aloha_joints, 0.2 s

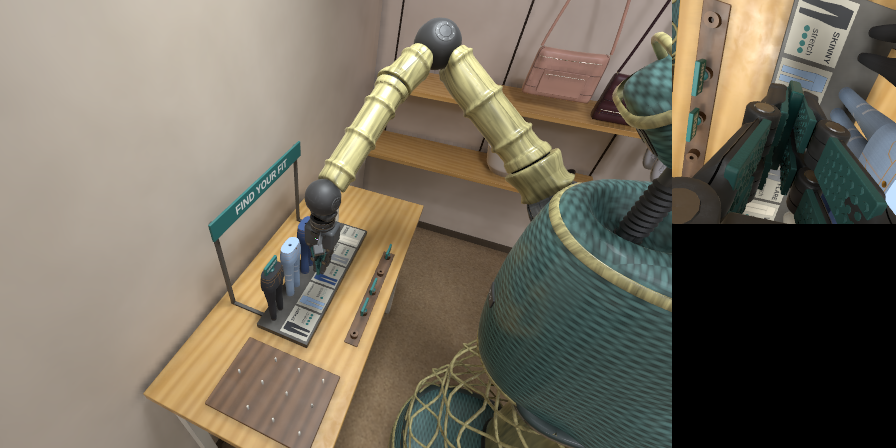R joints 130 22 46 116 -62 -54 -15, 630 -25 238, 0 0 -100, 100 -8 0, 7. Torso joints 719. Camera 413 579 963, 21 -71 -67, -95 -32 4
[2.268, 0.381, 0.805, 2.022, -1.084, -0.946, -0.270, 0.06, 0.719]

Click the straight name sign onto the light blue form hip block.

[2.268, 0.408, 0.823, 1.924, -1.038, -1.026, -0.376, 0.00, 0.719]
